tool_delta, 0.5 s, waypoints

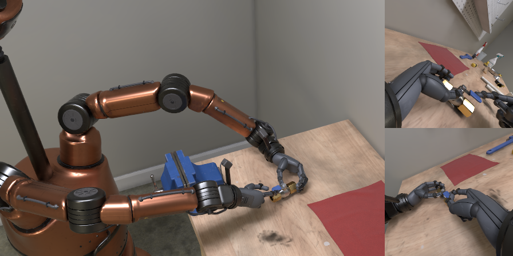R 71 1123 1036, 21 50 84, 89 26 -37, 0, tips 27 65 80, 24 96 101, 4 34 54, -8 32 49. L 170 1144 1058, -17 16 -97, -98 -9 16, 33, tips 14 -14 104, 18 -58 105, 4 -61 105, -11 -64 103. Camera 1181, -7 65 76, 99 10 0

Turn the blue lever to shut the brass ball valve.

R506487510503502504500t500500500i501487504m500500500r500499501 L498500504507500499484t500488499i500503500m500503500r500503499
